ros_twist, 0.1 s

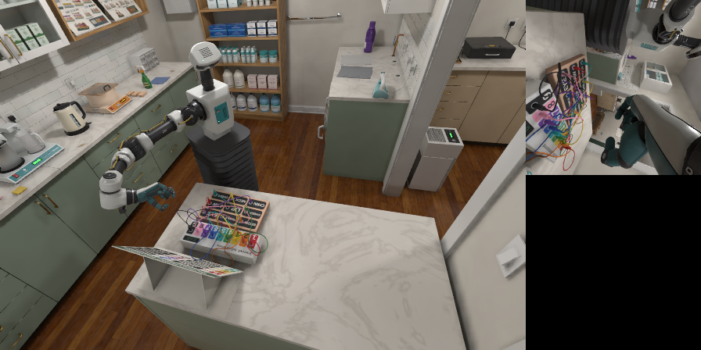R 397 -527 1139, 76 44 -47, -50 87 1, 22, tips 17 21 106, 16 73 108, 6 43 74, -10 41 66, -22 39 60. Base. Camera 1207 -682 1898, -57 46 -68, 69 72 -9

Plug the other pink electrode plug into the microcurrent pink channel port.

twist: {linear: {x: -0.002, y: -0.005, z: 0.012}, angular: {x: 0.00, y: 0.00, z: 0.00}}
gripper: {position: 0.022}
thumb: {thumb_x: 0.000, thumb_y: 0.000, thumb_z: 0.000}
index: {index_x: 0.000, index_y: 0.000, index_z: 0.000}
middle: {middle_x: 0.000, middle_y: 0.000, middle_z: 0.000}
ring: {ring_x: 0.000, ring_y: 0.000, ring_z: 0.000}
little: {little_x: 0.000, little_y: 0.000, little_z: 0.000}
cmd_vel: {linear: {x: 0.000, y: 0.000}, angular: {z: 0.00}}
